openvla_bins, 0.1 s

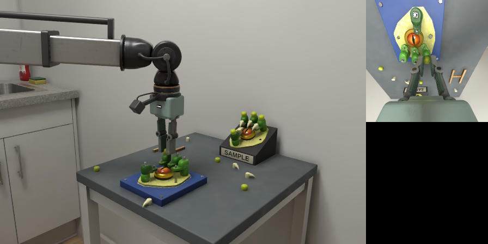R -41 63 841, -1 96 28, -74 -19 64, 15. Base. Camera 366, 1 -96 -27

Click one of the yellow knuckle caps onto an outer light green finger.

128 128 128 128 128 128 20 128 128 128
